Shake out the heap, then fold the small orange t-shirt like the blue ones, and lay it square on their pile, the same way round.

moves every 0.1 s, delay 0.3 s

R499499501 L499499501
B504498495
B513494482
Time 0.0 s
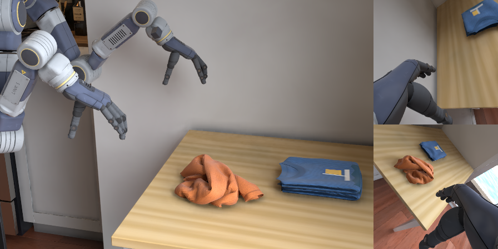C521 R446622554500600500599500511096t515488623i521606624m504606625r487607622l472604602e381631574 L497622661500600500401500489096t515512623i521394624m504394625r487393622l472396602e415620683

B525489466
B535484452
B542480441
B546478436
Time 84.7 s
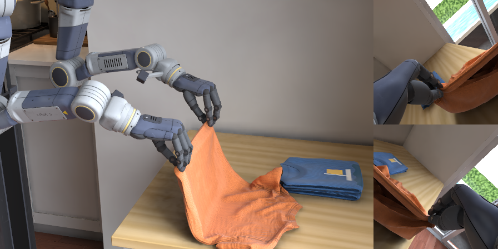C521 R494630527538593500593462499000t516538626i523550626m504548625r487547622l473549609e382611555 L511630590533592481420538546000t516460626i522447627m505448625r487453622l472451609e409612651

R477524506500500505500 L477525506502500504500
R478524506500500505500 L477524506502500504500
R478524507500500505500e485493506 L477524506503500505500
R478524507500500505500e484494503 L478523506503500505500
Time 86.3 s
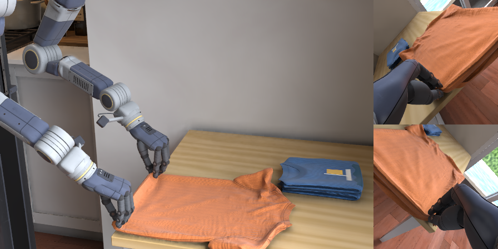C521 R458670537509600500600491499000t516539625i523551626m504548625r487547622l473549609e363600571 L475670599508600495414509550000t516460626i522447627m505448625r487453622l472451609e389603661

hold
hold
hold
R499502500t503534484 L498502501i497521491r500499500
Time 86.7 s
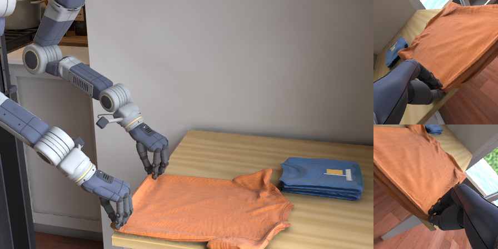C521 R458671537509600500600492499000t516539625i523551626m504548625r487547622l473549609e364600571 L475671599507600496414508550000t516460626i522447627m505448625r487453622l472451609e389603661

R498504501t502524489i497489495m500500498r499506501l498505501 L497504501t502476490i498513495m499502498r499494501l498494501
R497503501t500501497i499508501m500509499r499515501l497516501 Lt500499497i499495499m499490500r499485501l498487501
Rt500483499i500520500m500521501r500522500l499525500 L498501500t499518499i499483499m499480501r500476501l499475500
R498499500t500478500i499520500m501525501r500520499 L498500501t500521499i499480499m500483500r500483499l501481499
Rt500480501i499515499m501518501r501512499l502510499 L498499501t500521500i500483499m500487500r501492499
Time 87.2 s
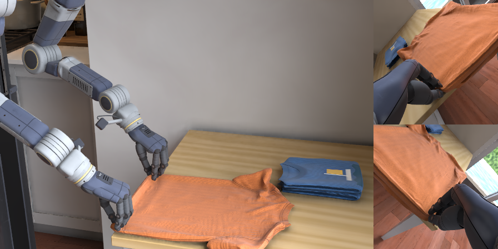C521 R458671538509600500600491499000t515539625i522551626m504548625r487548622l472550610e363600571 L475671599507600496414509550000t516460626i522446627m504448625r487452622l472450610e389603661

R499499501t500492500i499507499m500507500r501507499l502505499 L499498500t500509500i500493500r501493499l501494499
R499498501 L499498500t500502500l501496500
R499494500r500502500 L499494500
R499488500l500501500 L500488500r500499500
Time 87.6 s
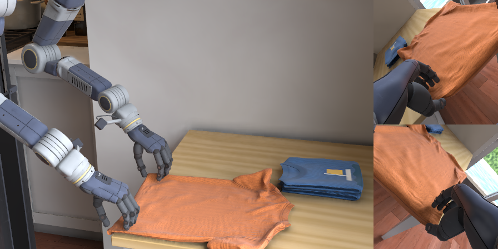C521 R457672537509600500600491499037t515521624i521572626m504573625r487572622l471574610e363600571 L474672599507600496414509550036t515479624i521427626m504428625r487431622l472427609e388603661

R500482500 L501482500
R501478501 L501478501
R501479501 L500479501
R501483501 L500483501
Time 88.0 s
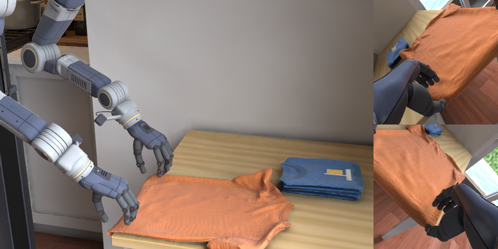C521 R457668538508600500600492499041t515519624i521574625m504574625r488575622l473577609e362599572 L474668599507600496414509550040t515481624i521425626m504425625r488425622l473423609e388602662

R500491500 L500490500
R500497500 L500497500
hold
hold
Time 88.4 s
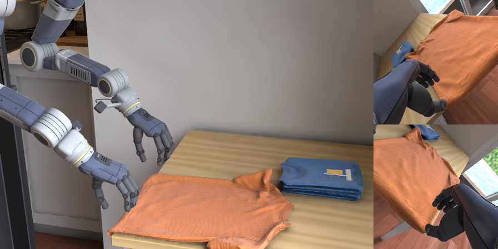C521 R457660538509600500600491499041t515519624i521574625m504574625r488575622l473577609e362598574 L474660600507600496414509550040t515481624i521425626m504425625r488425622l473423609e387601663

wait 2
L500500500
R500500499
L500500499
hold
L500500500
hold
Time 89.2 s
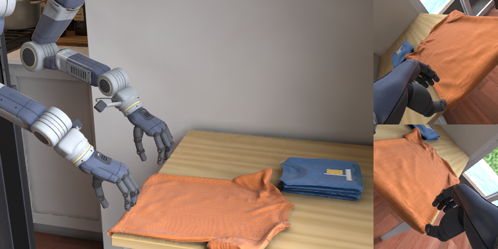C521 R458659538509600500600491499041t515519624i521574625m504574625r488575622l473577609e362598574 L474659600507600496414508550040t515481624i521425626m504425625r488425622l473423609e387602663

R501497504500496500500t500503500i500499500m500499500r500498500l500498500 L504496502500502500500t500502500i500499500m500498500r500498500l500498500
R503493509500490501500t500508499i500496499m500498499 L512491504500507500500
R505489514499486502500t500503500i500498500m500499500 L520485505500511500500
R507486519499485502500t500507499i500496500m500497500 L526480506500511500500
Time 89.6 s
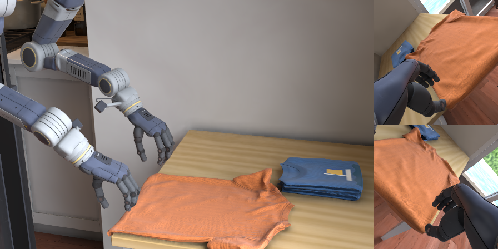C521 R458659538508600500600492500040t515519624i521574625m504574625r488575622l473577609e362598573 L475659600507600496414508550040t515481624i521425626m504425625r488425622l473423609e387602663

R507483522500485502500t500497501i500501501m500499501 L531476507500511500500
R508482525500485502500 L534475508500511500500
R508481526499486502500m500501500 L535474508500512500500
R509481527499486503500 L535474507500512500500
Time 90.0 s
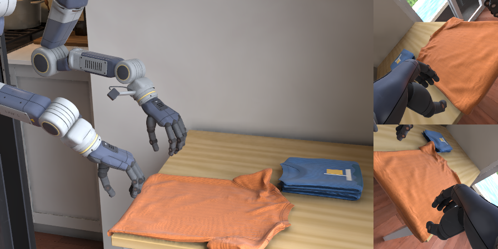C521 R460654545506600501598494521031t515526624i521571625m504572625r488573622l473575609e362600569 L485652602506600495423508563043t515482624i521424626m504424625r488423622l473421609e395605664

R509482528500485503500 L535476506500511499500
R509484528500485502500 L533480506500511500500
R509486529500486501500 L531483504500511500500
R509488530500487501500 L530485502499510499500
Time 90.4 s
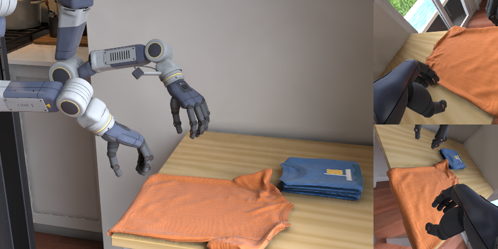C521 R464646557502600500591498542036t515521625i521572626m504572625r488573622l473575609e366605561 L501640605505600493435509576043t515483624i521424626m504424625r488423622l473421609e409612651

R510489531501487500500 L530486501499509499500
R511489534501487500500 L531487501499509499500
R511489536501487500500 L532488500498509499500
R511489536500488499500 L532489500498509499500
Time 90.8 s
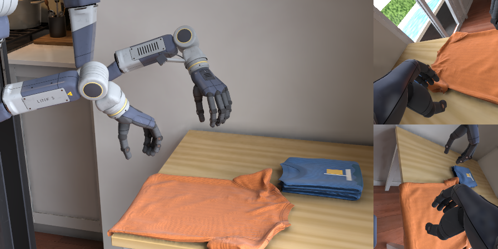C521 R468640570500600500580501561036t515521625i521573626m504573625r488573622l473575609e375610551 L515633607505599491448510585043t515483624i521424626m504424625r488423622l473421609e429613636

R511490537500488500500 L531489499499509499500
R511491536501487500500 L530490499499509499500e539481491
R511491533501487499500 L528491499498509499500
R510492530501487499500 L524491499498509499500
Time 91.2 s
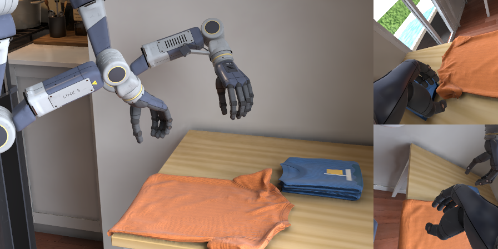C521 R474635586500600500566500575036t515521625i521573626m504573625r488573622l473575609e390614541 L530628607504599487461513591043t515483624i521424626m504424625r488423622l473421609e448608629

R508493527501488500500 L521492500498509498500
R506494522501488500500 L517493500498509498500
R503495515501490500500 L511495499499507499500
R501497506 L504497499
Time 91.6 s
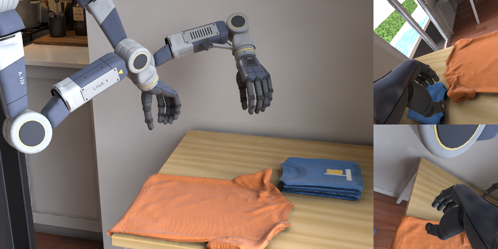C521 R479632601500600500550500587036t515521625i521573626m504573625r488573622l473575609e411612533 L542625606503599484475516595043t515483624i521424626m504424625r488423622l473421609e464600627

hold
R498500499500500499500
hold
L499500500
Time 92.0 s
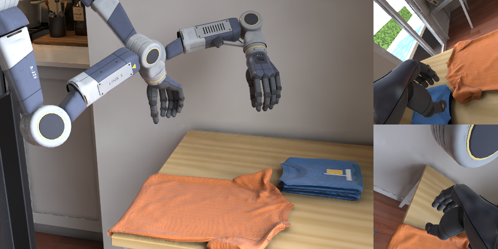C521 R481630606499600500540500592036t515521625i521573626m504573625r488573622l473575609e421609532 L547623606503598483483518597043t515483624i521424626m504424625r488423622l473421609e472595628

hold
L499500500
R499503500e503503497 L499503500e501503500
R498510500e503510497 L498510500e501510499
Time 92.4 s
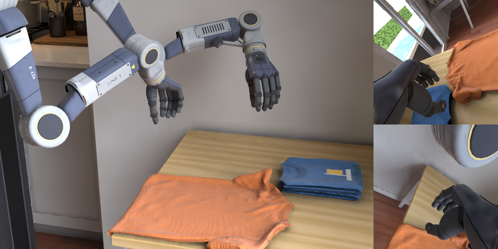C521 R480631606500600500540500592036t515521625i521573626m504573625r488573622l473575609e421609533 L546623606503598483483518597043t515483624i521424626m504424625r488423622l473421609e471595628

R499518499e501517499 L498517499e501517500
R499523499e499521500 L499523499e501520501
R499524500e499521500 L499525500e501520501
R499523500e499520501 L499522500e501520500
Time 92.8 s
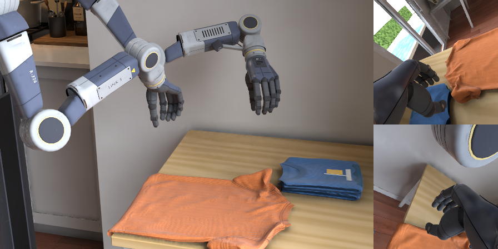C521 R480634606500600500540500592036t515521625i521573626m504573625r488573622l473575609e421611532 L546627606503598483483518597043t515483624i521424626m504424625r488423622l473421609e471597628

R499520500e501520500 L499519500e501519500
R499519500e501520500 L498518500e501519500
R499519499e501519500 L498518500e501519500
R499519499e501519500 L499518499e501519500
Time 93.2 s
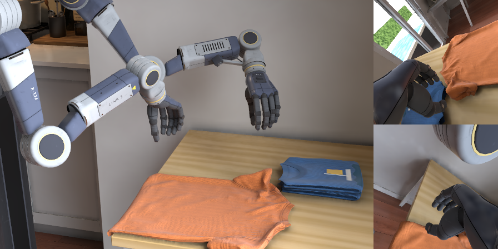C521 R480645606500600500540500592036t515521625i521573626m504573625r488573622l473575609e420621532 L547638606503598483483518597043t515483624i521424626m504424625r488423622l473421609e471606628

R499518499e502519500 L499518499e502519500
R499514500e504519499 L499514500e502518500
R499507500e505513499 L499507500e503512500
hold
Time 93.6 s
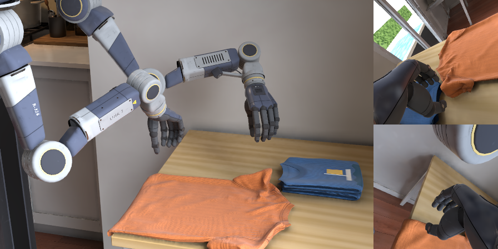C521 R481654606500600500540500592036t515521625i521573626m504573625r488573622l473575609e420630532 L546646606503598483483518597043t515483624i521424626m504424625r488423622l473421609e471615628

hold
R498500500
hold
Rt500502500i500498500m500499500r500499500 Li500499500
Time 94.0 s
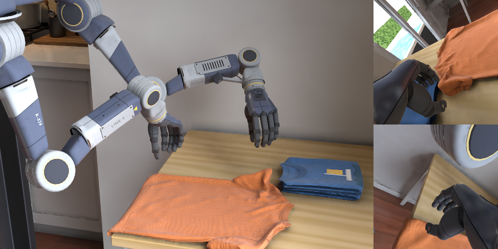C521 R481656606500600500540500592036t515521625i521573626m504573625r488573622l473575609e421635532 L547649606503598483483518597043t515483624i521424626m504424625r488423622l473421609e472621628

R499502499m500498500r500498500l500498500 L499503498501503500500t500501500m500499500r500499500l500499500
R499506499500498500500 L500507496504506500500
R498509499 L501511495506508500500
R498511498500498500500 L502514494506508500500
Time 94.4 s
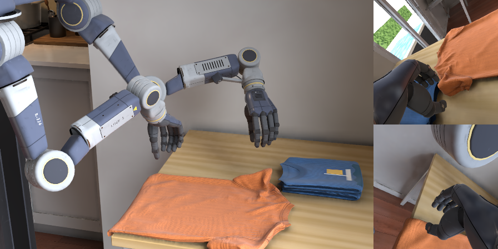C521 R480657606500600500540500592035t515522625i521572626m504572625r488573622l473575609e421635532 L546650606503598483483517597044t515483624i521424626m504423625r488423622l473421609e472621628

R498512497500497500500 L502516493505508500500
R498513498 L502516493505509500500
R498513498500498500500 L501517493506509500500
R498512498500497500500 L500516494506508500500
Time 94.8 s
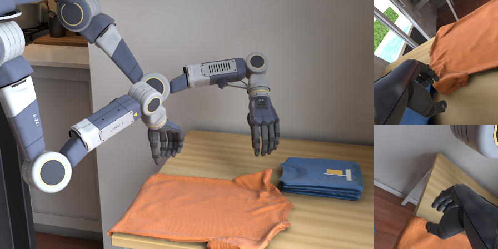C521 R480660605500600500537500593032t515523625i521571626m504571625r488571622l472573609e419636532 L547654604501599490493510599045t515483624i521423626m504423625r488422622l473420609e474618629

R499511499 L499515496504506500500
R499510500 L499514498
R499510500 L499514499
R499510500 L499515500500500499500
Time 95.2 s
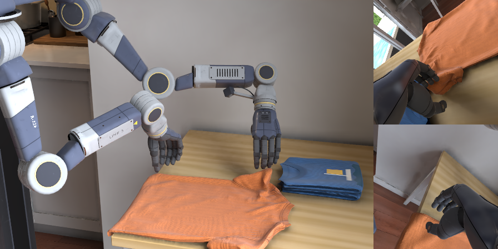C521 R480666604500600500533500594032t515523625i521571626m504571625r488571622l472573609e417636532 L548662602499600498507502600045t515483624i521423626m504423625r488422622l473420609e478614629

R499509500 L498515500
R499508500 L498513499
R499507500 L499510499
R499505500t500502500i500498500m500499500r500499500 L499506500t500499500i500502500m500501500r500501500
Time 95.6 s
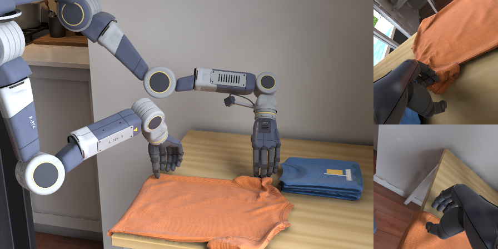C521 R480671605500600500533500594032t515523625i521571626m504571625r488571622l472573609e415637532 L548670601500600500509500600045t515483624i521423626m504423625r488422622l473420609e479614630

Rt499506500i500493500m500495500r500495500l500495500 L499505500t500495500i500506499m500505500r500505500l500504500
R499503499m500495500
R499503499t500506500i500493500m500495500r500495500l500495500 Lt500496500i500505500r500505500l499504500
R499503498t500507500i500493500m500495500r500495500l500495500 Lt500496500i500504500m500504501r500505500l499504500
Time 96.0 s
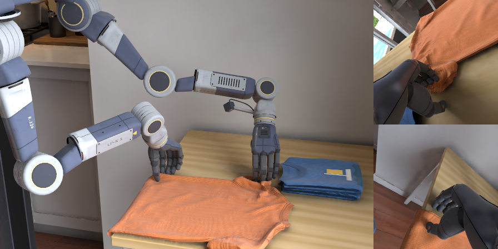C521 R480673605500600500533500594031t515524625i521569626m504570625r488571622l472573609e415637532 L548673601500600499510501600044t515483624i521424626m504424625r488423622l473420609e479613630

R499503498i500493500m500495500r500495500l500495500 Li500504500r500505500l499504500
R499503498t500507499i500493499m500495500r500495500l500495500 Lt500496500i500505500m500504501r500505500l500505500
R498503498t500508499i500493499m500495500r500495500l500495500 Lt500496500i500504500m500504500r500505500l500505500
R498503497i500494500m500495500r500495500l500495500 Lt500496500i500504500m500504500r500505500l500505500
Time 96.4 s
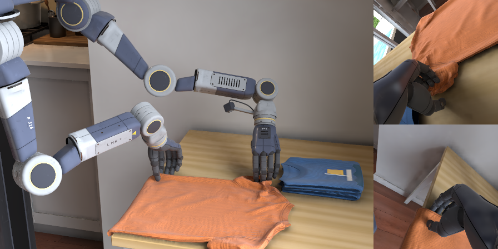C521 R479673604500600500533500594018t515529625i521560626m504563625r488564622l472566609e414637532 L548673600500600499510501600033t515477624i521429625m504429625r488430622l472426609e480613630

R499503497t500506500i500495500m500494500r500495500l500494500 Lt500496500i500505500m500504501r500505500l500505500
R499503497t500506500i500494499m500494500r500495500l500494500 Lt500496500r500505500l500505500
R499503497t500506500m500494500r500495500l500494500 Lt500496500i500505500m500504501r500505500l500505500
R499503497t499507499i500495498m500494499r500495500l501494500 Lt500496500i500505500m500504500r500506500l500505500
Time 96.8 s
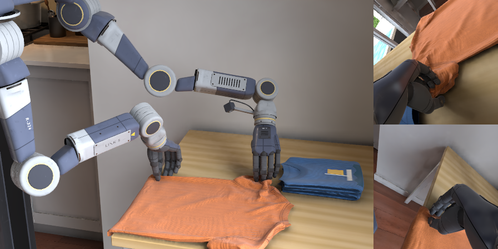C521 R479673602500600500533500594005t515535625i521553626m504557626r488557622l472559609e413638532 L549673600500600499510501600024t515473624i521434625m504434624r488436622l473432609e480613630

R499503497t499501499i500497499m500493499r500495500l501494500 Lt500496500i500505500m500504500r500506500l500505500
Rt500514495i499490496m501496497r500495500 Lt499496500i500505500m500504501r500506500l500505500
R499503498t502525490i498484494m501494496 Lt499496500i500506500m500503501r500506500l500505500
Rt503532485i498480491m501492495 Lt500495500i500506500m500504501r500506500l500505500
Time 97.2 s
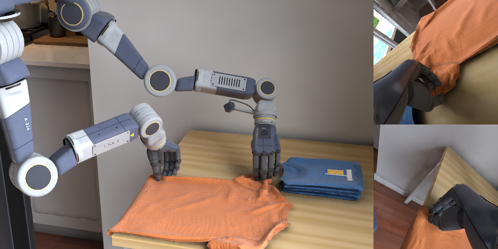C521 R479673602500600500533500594000t516539625i521553626m504552626r487551622l472552610e412638532 L549673600501600499509501600014t516468624i521439626m504439625r488443622l473438609e480613630

Lt500495500i500506500m500504501r500506499l500505500
Lt500495500i500507499m500504500l500505500
Lt500495500i500507499m500505500l500505500
Lt500493499i500506498m500505500l500504500
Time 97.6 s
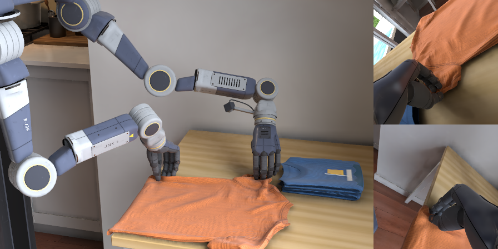C521 R479673601500600500533500594000t515540625i520552626m504551626r487547622l473549609e411638532 L549673600500600499509501600003t515463625i521445626m504444625r488450622l473445609e480613630

Lt500492499i499502499
Lt501489497i499506498m500501500
Lt502477491i498512495m500504498
Lt504467484i498517492m501507496
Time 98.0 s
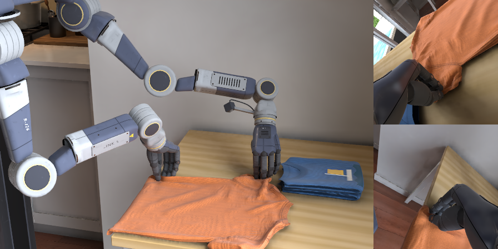C521 R479673601500600500533500594000t515540625i520552626m504551626r487547622l473549609e411638532 L549673600501600499509501600000t515462626i522450625m504449625r488453621l473450610e480613630

Lt504466483i498519491
Lt505468484
hold
hold
R499500500 L497499500
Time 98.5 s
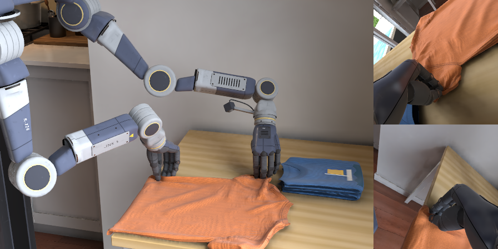C521 R479673601500600500533500594000t515540625i520552626m504551626r487547622l473549609e411638532 L549673601501600499509501600000t514458624i521450625m504448625r488453621l473451609e480613630

R499497499 L497493500
R499494499501500500500 L497487498
R498491498 L497482495500499500500t505470485
R497490496502500499500 L496479493
R498490495 L496478491500499500500
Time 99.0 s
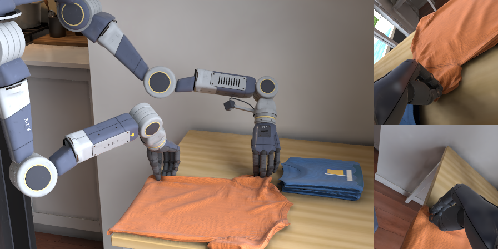C521 R479673601500600500533500594000t515540625i520552626m504551626r487547622l473549609e411638532 L548671601500600500509500600000t514457624i521450626m504448625r488453621l473451609e479614630

R498490494501500499500 L496479487
R498489493502500499500 L495479484500499500500
R497490491 L494479480
R497490490501500500500 L493481477500499500500
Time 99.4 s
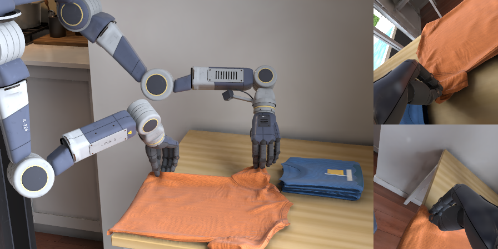C521 R478668599501600503533497594000t515540625i520552626m504551626r487547622l473549609e410638532 L547662597500600500508500600000t514457624i521450626m504448625r488453621l473451609e478615627

R496491488502500500500 L492482474
R496492487502500499500 L491485471500499500500
R496494486502500499500 L491488469
R496496486 L491491468500499500500
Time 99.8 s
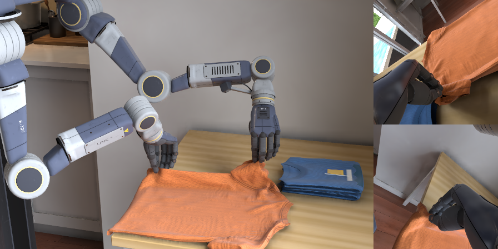C521 R478664595501600505533495594000t515540625i520552626m504551626r487547622l473549609e408639533 L545654588500600500507500600000t514457624i521450626m504448625r488453621l473451609e476615623

R495497485501500500500 L491495467
R495499485502500499500 L491499467499499500500
R496501486502500499500 L491504468
R496503487502500499500 L491507470500499500500e495496486
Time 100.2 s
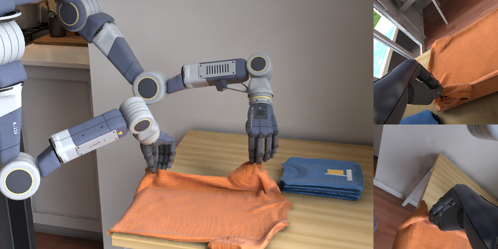C521 R476662589502600508533492594000t515540625i520552626m504551626r487547622l473549609e403639534 L541649574500600500505500600000t514457624i521450626m504448625r488453621l473451609e474614617

R496505488 L492510473
R496506489501500500500 L493513475500499500500
R497507491502500500500 L494515479
R498507492 L494516482499499499500
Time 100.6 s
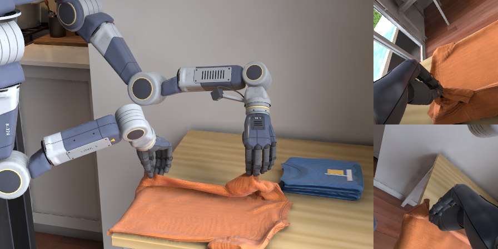C521 R475662583504599511533488594000t515540625i520552626m504551626r487547622l473549609e397640537 L538651560499600500504500600000t514457624i521450626m504448625r488453621l473451609e472613611

R498508494501500499500 L495518486499498499500
R498509495501500499500 L496518489
R498508497501500500500 L497517493
R498508498501500500500 L498516495
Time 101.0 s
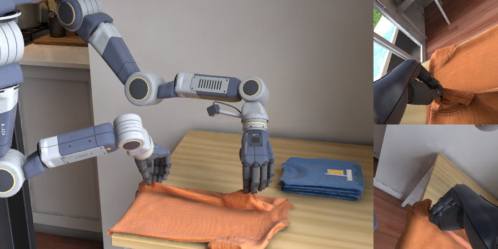C521 R474666579504599514533486593000t515540625i520552626m504551626r487547622l473549609e394640539 L536659550500600500502500600000t514457624i521450626m504448625r488453621l473451609e471612608

R499507498501500499500 L498516497500499500500
R499506499 L499513499
R499504500 L499508500
L499502501
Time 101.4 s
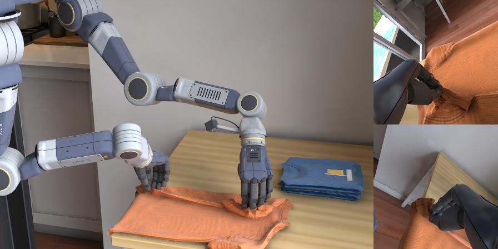C521 R473670577505599516532484593000t515540625i520552626m504550626r487547622l473549609e392640541 L535667547500600500501500600000t514457624i521450626m504448625r488453621l473451609e471611607

R499500501501500500500
hold
hold
hold
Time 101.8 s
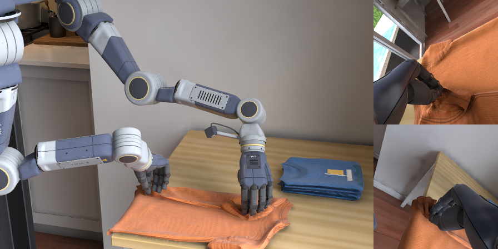C521 R473671577505599516532483593000t515540625i520552626m504550626r487547622l473549609e391640542 L535670547500600500501500600000t514457624i521450626m504448625r488453621l473451609e471611607

hold
hold
R499499501 L498499501
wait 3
R499500500t503528487i499481492m501493496r500501500l499501500 L499500499t504473486i498517492m500507496r500499501l499499500
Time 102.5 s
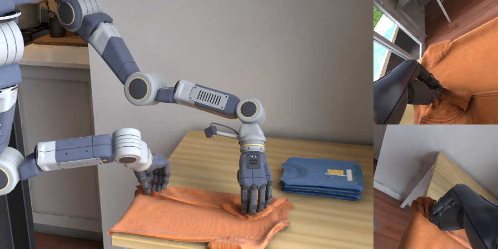C521 R473671577505598517532482593000t515540625i520552626m504550626r487547622l473549609e391640542 L535670547500600500501500600000t514457624i521450626m504448625r488453621l473451609e471612608

R498501499t502515493i500492496m500501498r499507500l499505500 L499501498t503487493i499506497m500500498r499492501l498493501
R498500498t500496499i500507500m500510500r500513501l498513501 L498500498t502507499i500491500m500490500r500487501l498485501
R499499498t500487500i500513500m500512500r500514500l500516500 L498499499t502516501i500485501m500486500r500485500l500484500
R499498499t500485501i500515500m500513500 L498498499t502520503m500488501r501490499
R499498499i500510499r500508499 Lt500513501i500490500m500493500r500492499l501494499
